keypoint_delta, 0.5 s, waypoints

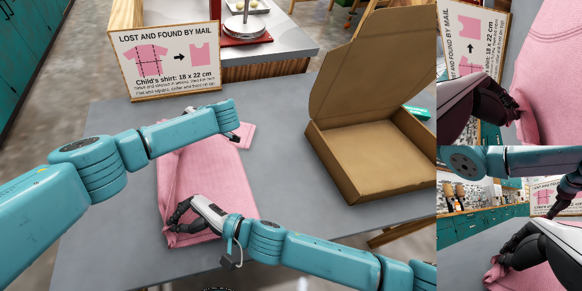R -107 522 172, -82 55 -15, -35 -29 89, 0, tips 15 37 125, 21 50 126, 3 47 124. L -117 507 440, -61 79 -11, 21 3 -98, 0, tips 15 -36 125, 22 -49 125, 5 -49 126. Base. Head 0 52. Camera 557, 0 79 62, 100 0 0

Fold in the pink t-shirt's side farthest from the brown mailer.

R506507499496495499497495499t505543476i496472484m502488492 L514510503501501501501501501t505457476i495528484m500514491 B500500500
